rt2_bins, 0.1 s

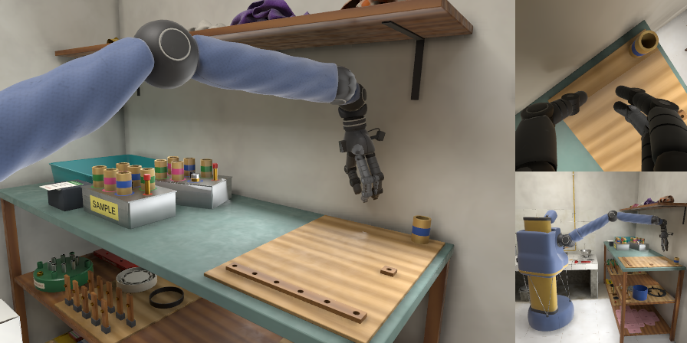R 200 -1283 128, -6 -21 -98, -95 30 0, 46, tips 0 -35 176, 15 34 178, -15 34 178. Base. Camera -522 -526 372, 85 -49 -19, -50 -87 2

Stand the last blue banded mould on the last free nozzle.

0 112 117 126 123 129 127 178 128 128 128 128 128 128 128 128 128 128 128 128
